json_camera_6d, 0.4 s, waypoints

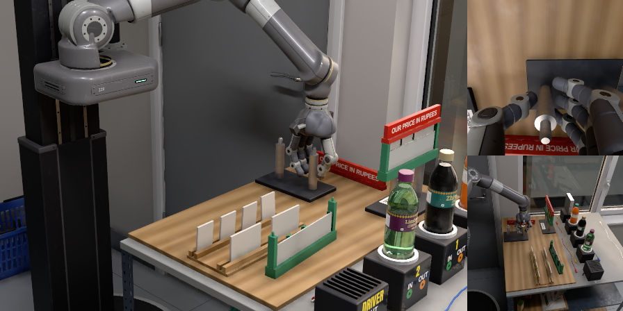R 218 36 2097, -1 93 35, -68 -27 68, 28, tips 0 -25 176, 30 20 177, 0 26 178, -30 19 176. Base. Camera 865, 1 -93 -36
{"arm": {"position": [0.218, 0.036, 2.097], "rotation": [-0.733, 0.235, -0.639, -0.681, -0.266, 0.683], "gripper": 0.028, "thumb": [0.000, -0.025, 0.176], "index": [0.030, 0.020, 0.177], "middle": [0.000, 0.026, 0.178], "ring": [-0.030, 0.019, 0.176]}, "base": [0.000, 0.000, 0.000]}

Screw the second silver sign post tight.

{"arm": {"position": [0.219, 0.036, 2.098], "rotation": [-0.507, 0.302, -0.807, -0.862, -0.188, 0.472], "gripper": 0.032, "thumb": [0.000, -0.029, 0.176], "index": [0.030, 0.026, 0.178], "middle": [0.000, 0.027, 0.178], "ring": [-0.030, 0.026, 0.178]}, "base": [0.000, 0.000, 0.000]}
